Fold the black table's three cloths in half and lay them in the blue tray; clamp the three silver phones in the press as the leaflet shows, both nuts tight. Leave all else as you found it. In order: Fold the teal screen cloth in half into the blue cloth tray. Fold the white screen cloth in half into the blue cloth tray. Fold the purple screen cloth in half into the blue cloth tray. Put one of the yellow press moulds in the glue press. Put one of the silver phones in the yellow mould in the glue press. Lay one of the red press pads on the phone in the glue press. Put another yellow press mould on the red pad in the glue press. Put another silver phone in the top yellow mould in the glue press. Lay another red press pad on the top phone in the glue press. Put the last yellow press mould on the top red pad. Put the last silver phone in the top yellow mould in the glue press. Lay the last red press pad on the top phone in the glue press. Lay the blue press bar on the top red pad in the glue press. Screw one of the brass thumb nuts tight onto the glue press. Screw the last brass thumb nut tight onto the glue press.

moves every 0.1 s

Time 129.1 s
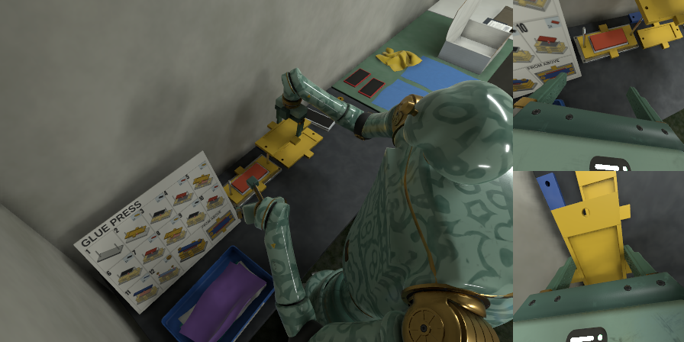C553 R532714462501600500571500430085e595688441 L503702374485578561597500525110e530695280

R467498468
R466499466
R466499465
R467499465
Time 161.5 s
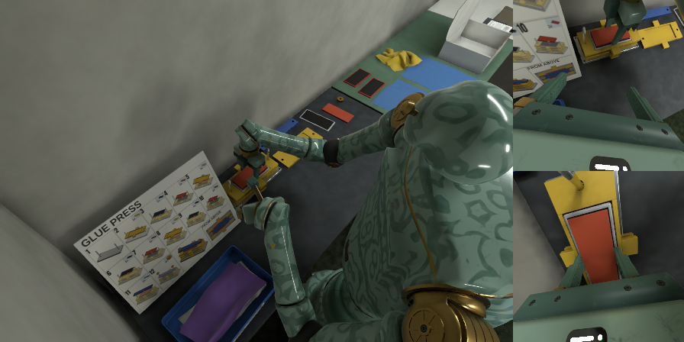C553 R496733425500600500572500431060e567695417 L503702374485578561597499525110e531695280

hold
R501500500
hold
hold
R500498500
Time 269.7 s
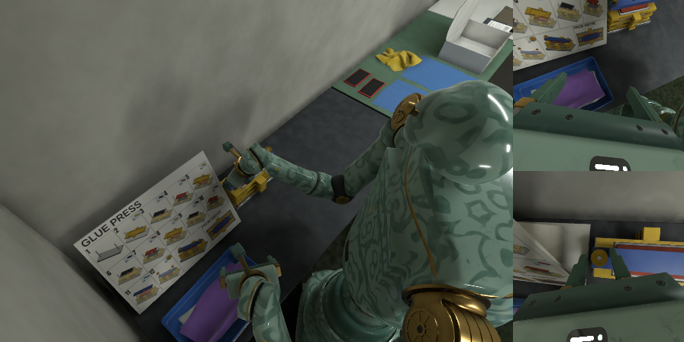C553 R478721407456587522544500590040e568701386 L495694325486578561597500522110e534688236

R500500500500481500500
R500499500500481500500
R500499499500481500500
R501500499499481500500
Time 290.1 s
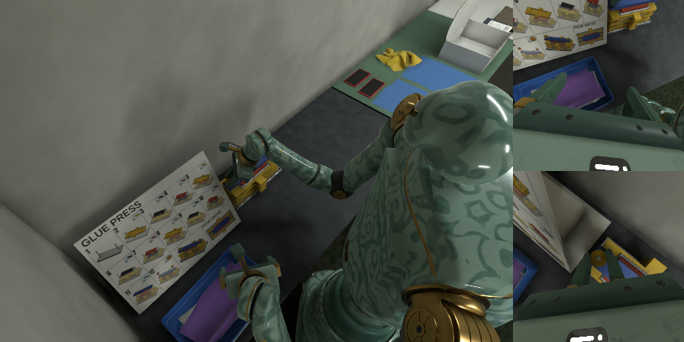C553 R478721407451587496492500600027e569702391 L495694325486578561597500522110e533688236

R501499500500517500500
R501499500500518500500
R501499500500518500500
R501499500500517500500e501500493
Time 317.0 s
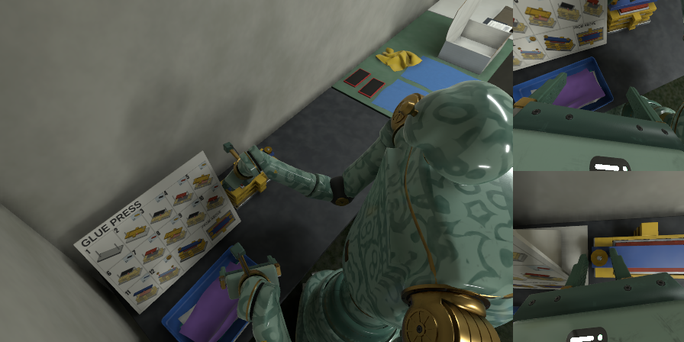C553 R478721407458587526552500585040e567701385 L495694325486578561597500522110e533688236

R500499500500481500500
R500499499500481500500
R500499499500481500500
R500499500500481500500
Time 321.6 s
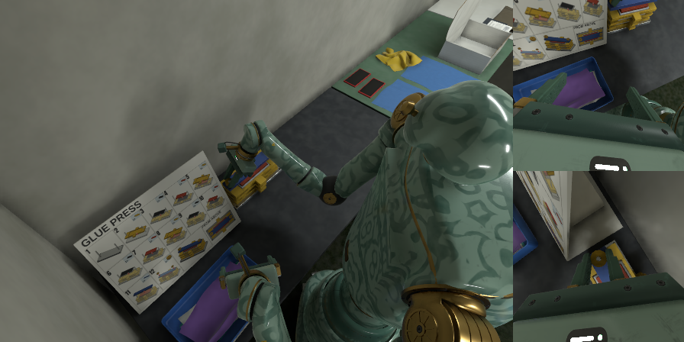C553 R478721406455587478455500589027e560697382 L495694325486578561597500522110e533688236

hold
Re502501502
Re506504512
Re509507521
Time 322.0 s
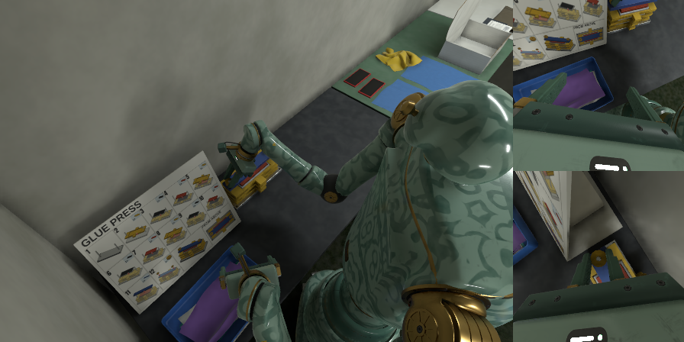C553 R478721406455587478456500590027e561698385 L495694325486578561597500522110e534688236

Re510507525
R501499500500505500500e509505516
R501499501500512500500
R501499501500517500500
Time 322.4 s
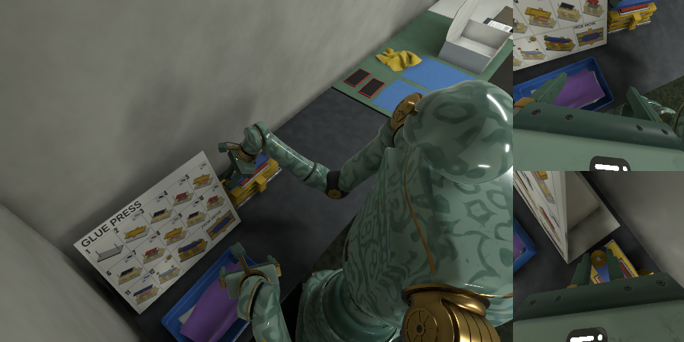C553 R478721407453587483466500594027e565700390 L495694325486578561597500522110e533688236

R501499501500519500500
R501499501500515500500e504501489
R501499500500508500500
hold
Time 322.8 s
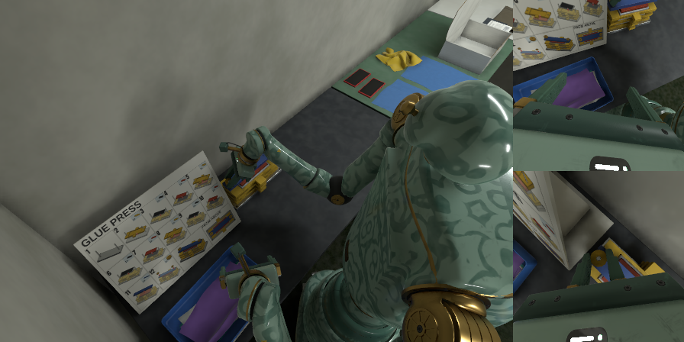C553 R478721407451587491481500598027e566700385 L495694325486578561597500522110e534688236

hold
hold
Re501501504
Re503502511
Re504503516
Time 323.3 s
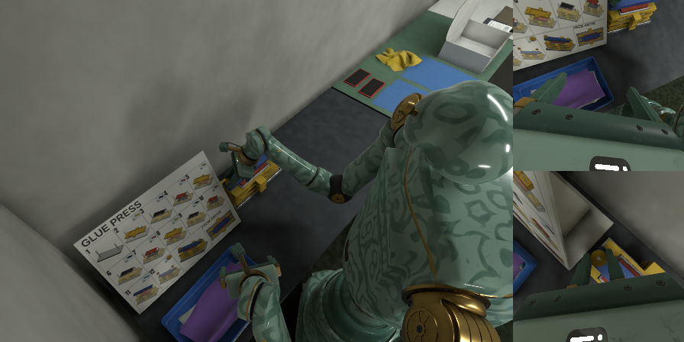C553 R478721407451587491481500598027e567701387 L495694325486578561597500522110e534688236

R501499500500505500500
R501499500500512500500e502501494
R501499500499518500500
R501499500499519500500
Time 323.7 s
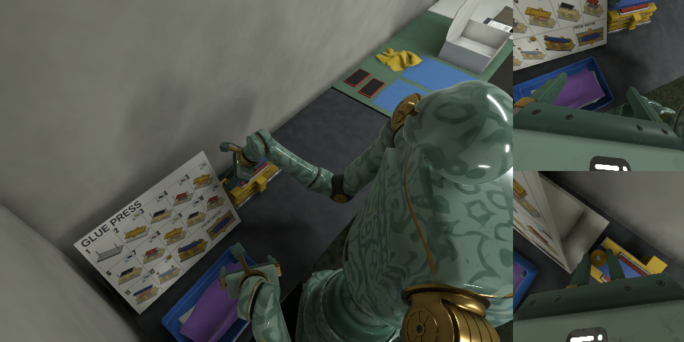C553 R478721407450587498496500600029e568701386 L495694325486578561597500522110e533688236

R500499500500515500500
R500499500500508500500
hold
hold
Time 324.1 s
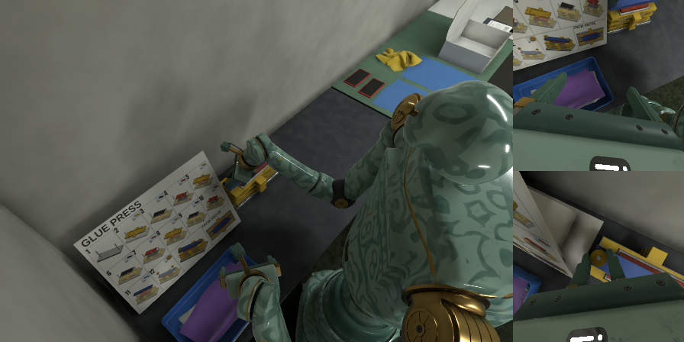C553 R478721407450587505509500600029e568701382 L495694325486578561597500522110e533688236

R501499500500508500500e501500500
R501499500500516500500e501500500
R500499500499518500500e501500500
R500500500499518500500e499500502
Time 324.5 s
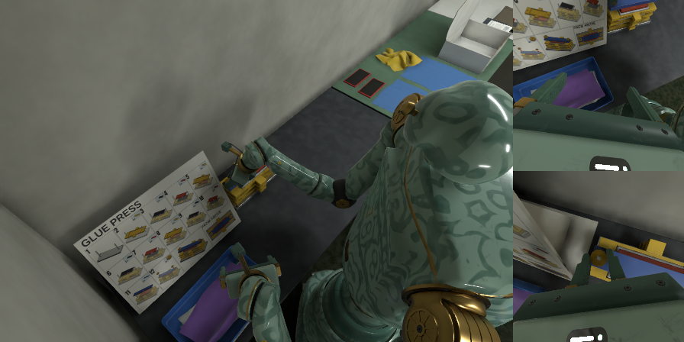C553 R478721407452587514527500596029e568701382 L495694325486578561597500522110e534688236

R501500500500518500500e499500503
R501500500500518500500e498500503
R500500500500517500500
R500500500500515500500e495497499
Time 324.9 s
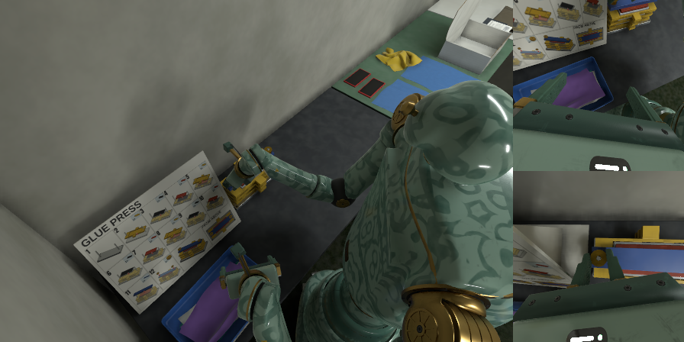C553 R478721408458587526552500585027e567701382 L495694325486578561597500522110e533688236

R500499500499510500500
R500499499499505500500
hold
hold
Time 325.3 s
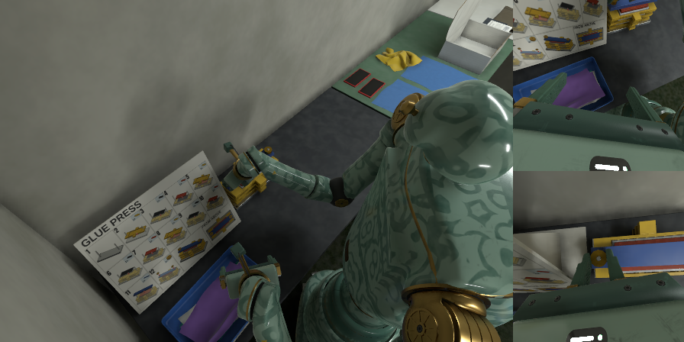C553 R478721408460587529559500581027e566700383 L495694325486578561597500522110e534688236

R501499499500501501515
hold
hold
R500500500
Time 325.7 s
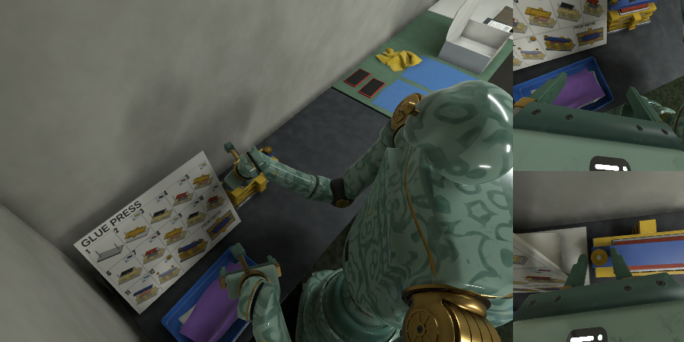C553 R478721407460587530560500580042e567700383 L495694325486578561597500522110e534688236

R500499501
R502494500
R504488500
R505487502
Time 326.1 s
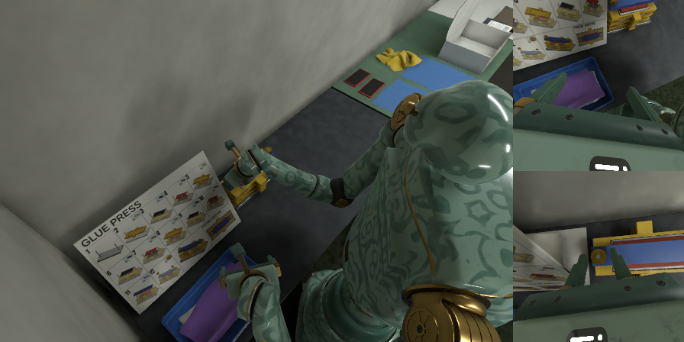C553 R479718407460587530560500580042e566700383 L495694325486578561597500522110e534688236

R506489504500500499505
R509491507500499499500
R512492510500497500500
R514494514499494499500e508505517
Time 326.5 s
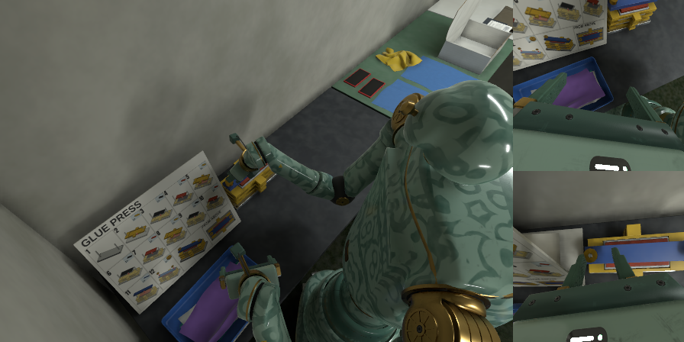C553 R484714411459587528557500582047e568701385 L495694325486578561597500522110e534688236

R516495517498492497500
R518497520497491495500
R520498521497490494500
R521499522497488493500
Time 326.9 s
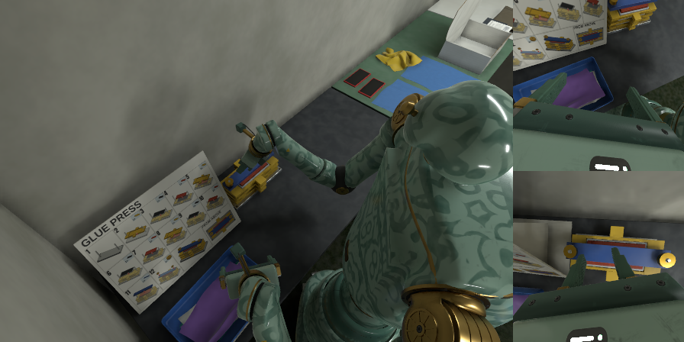C553 R492712420462591519544500590047e571702396 L495694325486578561597500522110e533688236

R522499524497487492500
R523500525497488492500
R523501525497488492500
R522502524497488491500
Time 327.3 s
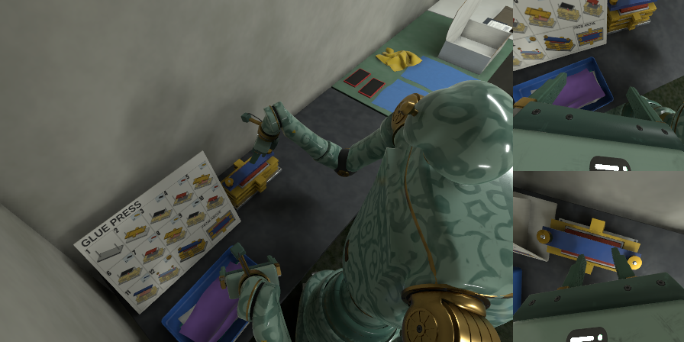C553 R502713430471595508525500597047e576701412 L495694325486578561597500522110e533688236

R520503522498489491500
R518504520499490492500
R517504518499492492500
R514505516499494492500
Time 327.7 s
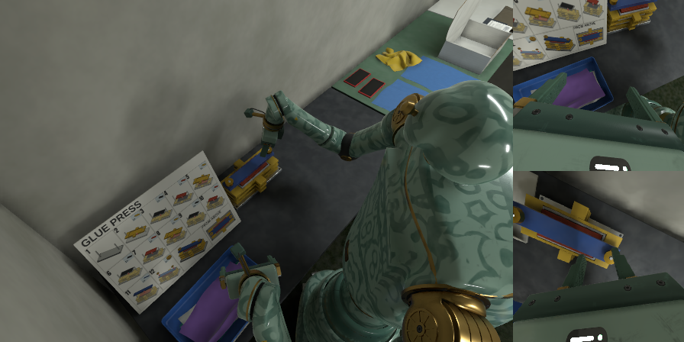C553 R510715439482598502512500599047e581696426 L495694325486578561597500522110e533688236

R511506513499496492500
R508508509499498492500
R506510506499499492500
R505511504499500492500
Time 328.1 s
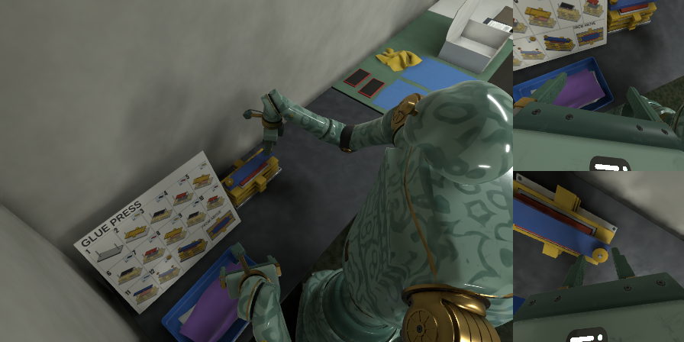C553 R513719443495600500508500600047e582693432 L495694325486578561597500522110e533688236

R503511502500500493500
R501508501500500496500
hold
R500499500500500500500
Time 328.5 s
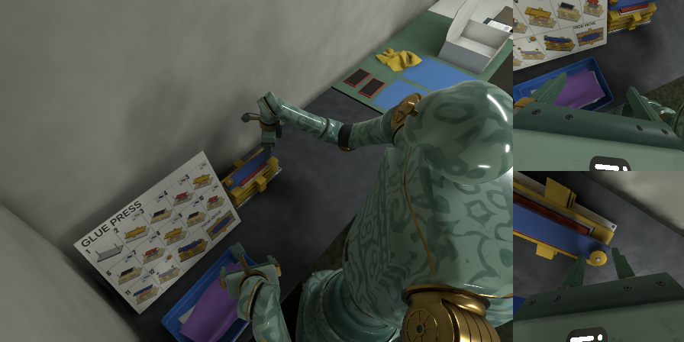C553 R514722443500600500509500600047e580692432 L495694325486578561597500522110e533688236

hold
hold
R501500499
R501501499500500500460
R501501500500500500460
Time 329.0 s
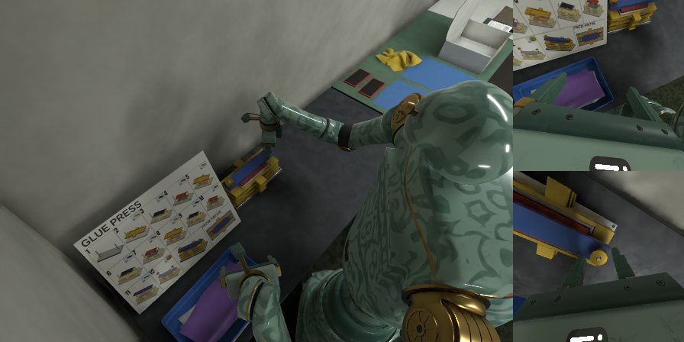C553 R514722443500600500508500600047e581692432 L495694325486578561597500522110e533688236

R500500500500500500460
R500500500500500500490
R500500500500502500490
R500500500500513500490
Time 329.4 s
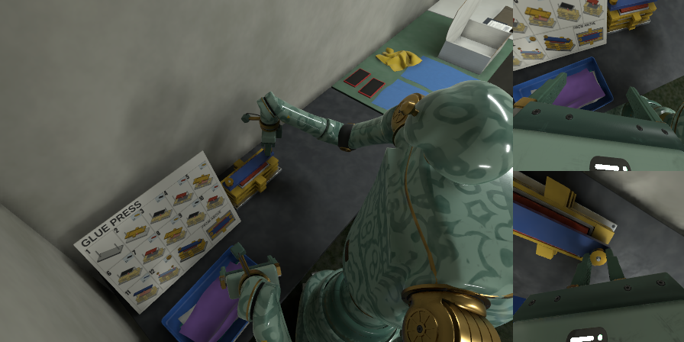C553 R514722443500600500509500600027e580692432 L495694325486578561597500522110e533688236

R500500500500524500500
R501500500500530500500
R501500500500531500490
R500500499500531500490
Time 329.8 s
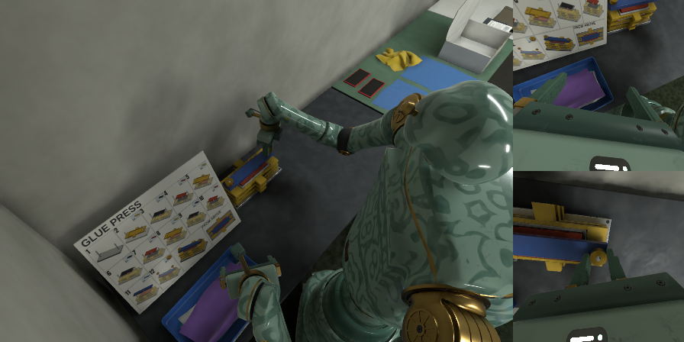C553 R514722443500600500547500588030e579694429 L495694325486578561597500522110e533688236

R500500500500531500490e499502497
R500499500500530500500
R501499500500527500500e500500500
R501499499500516500490
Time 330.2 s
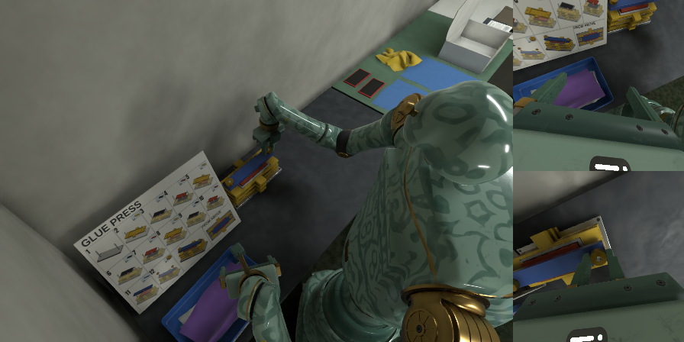C553 R514722443500600500581500559028e579694428 L495694325486578561597500522110e533688236

R501500499500506500490
R500500500500502500490
hold
hold
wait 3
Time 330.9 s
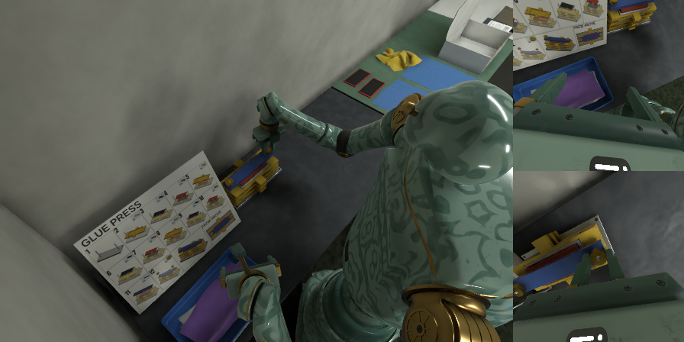C553 R514722443500600500583500555028e579694428 L495694325486578561597500522110e533688236

R500500500500508500500
R500499500500516500500
R501499500500519500500
R500499500500518500500
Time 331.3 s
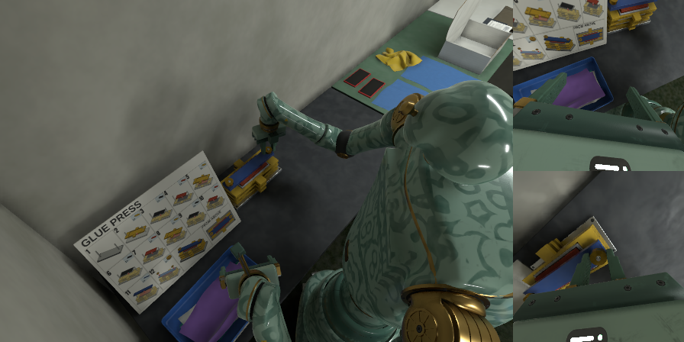C553 R514722443500600500593500536029e578695427 L495694325486578561597500522110e533688236

R500500500500512500500
hold
hold
hold
hold
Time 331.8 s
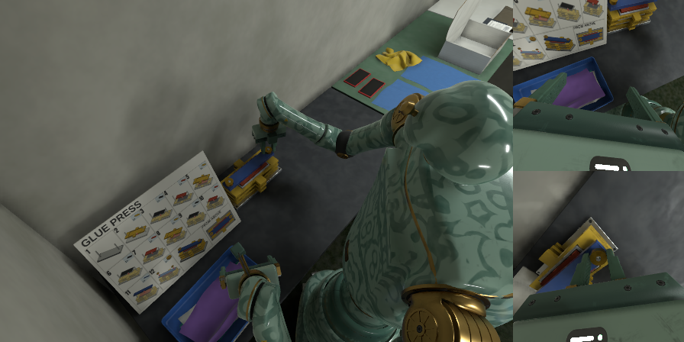C553 R514722443500600500595500530029e578695427 L495694325486578561597500522110e533688236

R501500500500512500500
R501500500500524501500
R500500500500528501500
R501500500500525500500
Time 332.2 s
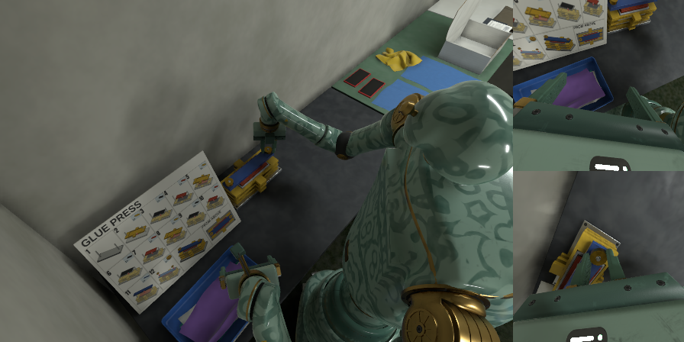C553 R514722443500600500600500497028e578695426 L495694325486578561597500522110e533688236

R501499499500515500500
R501499500500505500500
hold
hold
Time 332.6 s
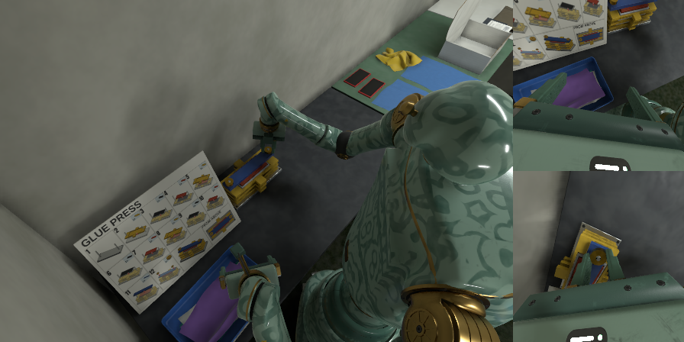C553 R514722443500600500599500489027e578695426 L495694325486578561597500522110e533688236

R501499500500501500522
hold
hold
R500500500
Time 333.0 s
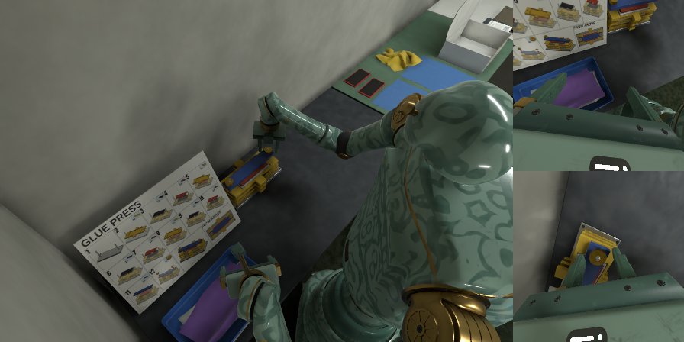C553 R514722443500600500599500488049e579695427 L495694325486578561597500522110e533688236

R501495500
R504486499
R509481499500500500509
R514481498
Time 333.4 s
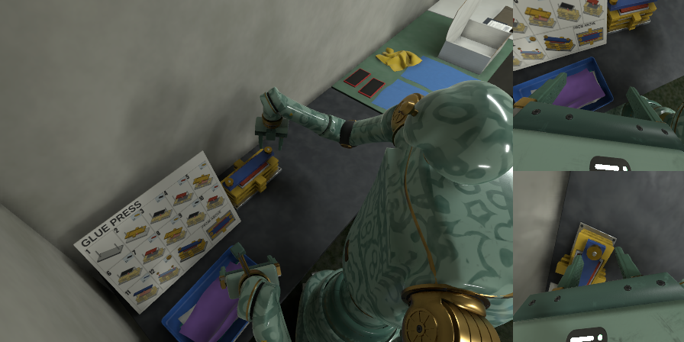C553 R517716443500600501599500488058e582691435 L495694325486578561597500522110e533688236

R519483497499500500514
R523485496
R526487496499500500515
R529488496
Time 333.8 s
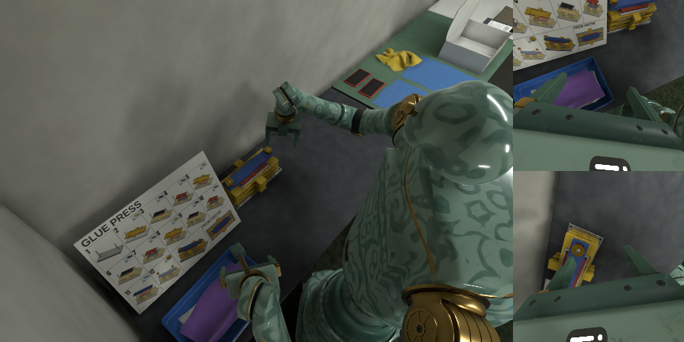C553 R527709441499600500599501488087e591685444 L495694325486578561597500522110e533688236

R531490495500500499514
R532492494
R532494494499499499509
R532496493
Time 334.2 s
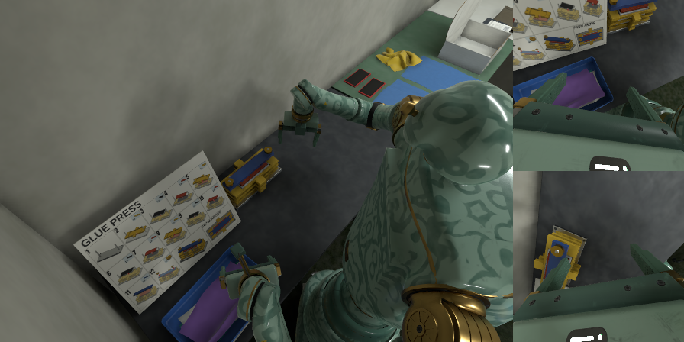C553 R541706438500600500599500488110e604682447 L495694325486578561597500522110e533688236

R531498493500500500500
R529499493
R522500494
R511500497
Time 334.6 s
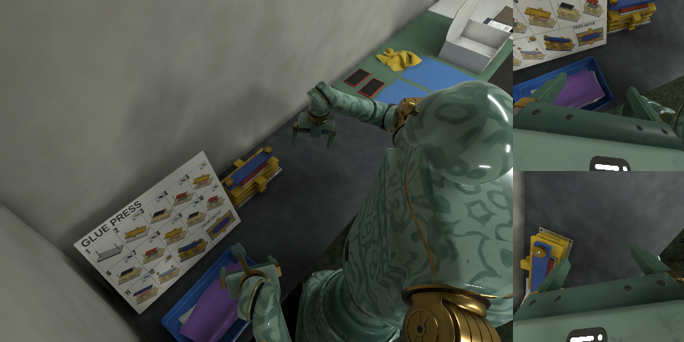C553 R551706435499600500599501488110e616682445 L495694325486578561597500522110e533688236

hold
hold
hold
hold
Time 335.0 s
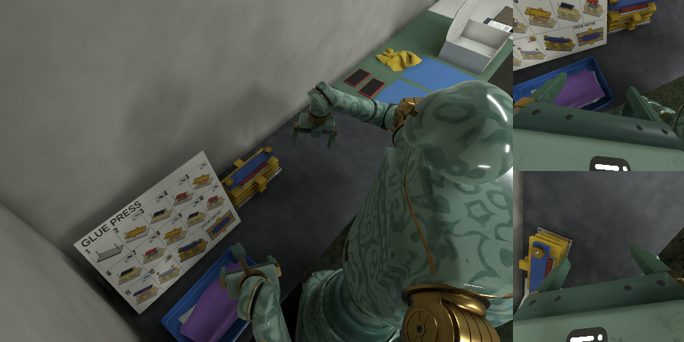C553 R552706435500600500599500488110e616682445 L495694325486578561597500522110e533688236

hold
hold
hold
hold
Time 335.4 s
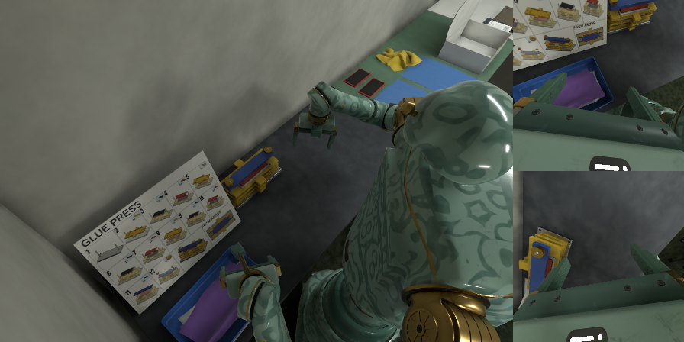C553 R552706435500600500599500488110e616682445 L495694325486578561597500522110e533688236

hold
hold
hold
hold
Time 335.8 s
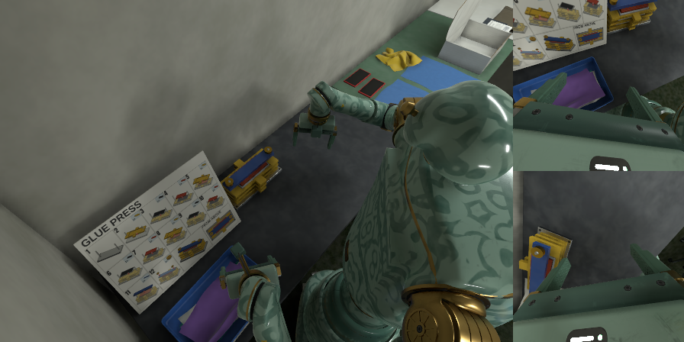C553 R552706435500600500599500488110e616682445 L495694325486578561597500522110e533688236

done
